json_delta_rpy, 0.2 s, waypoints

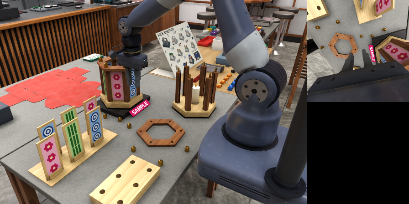R 520 -26 219, 0 -1 -100, 100 1 0, 28. Base. Camera -20 666 628, 47 -73 -49, -84 -54 -1

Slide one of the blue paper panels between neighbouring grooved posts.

{"arm": {"position": {"x": 19.5, "y": 50.6, "z": -5.6}}}
